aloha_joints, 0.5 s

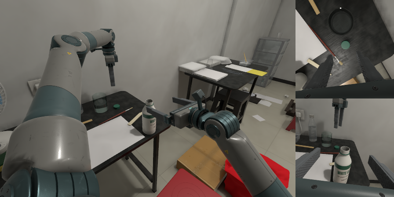R joints 57 -15 -59 92 -130 48 2, 499 435 224, 10 97 -24, 99 -10 0, 128. L joints -44 116 22 39 121 -89 -62, 484 850 193, 0 0 -100, 42 91 0, 62. Torso joints 547. Camera 113 74 558, 56 66 -50, 77 -64 0
[-0.763, 2.017, 0.379, 0.679, 2.103, -1.557, -1.081, 0.48, 0.994, -0.258, -1.034, 1.608, -2.268, 0.844, 0.027, 1.00, 0.547]

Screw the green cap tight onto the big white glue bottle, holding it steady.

[-0.757, 2.013, 0.373, 0.688, 2.103, -1.551, -1.077, 0.48, 0.992, -0.257, -1.038, 1.606, -2.269, 0.840, 0.027, 1.00, 0.492]
